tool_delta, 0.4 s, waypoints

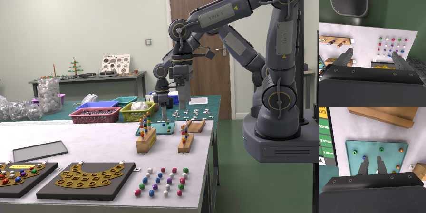R -7 391 1571, 1 100 0, 5 0 -100, 22. L 65 218 1070, 0 100 0, -20 0 -98, 110. Base. Camera 1297, -2 21 98, 100 8 0

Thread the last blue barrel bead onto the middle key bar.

R493472509500499502500 L500500500500500500500 B500500500
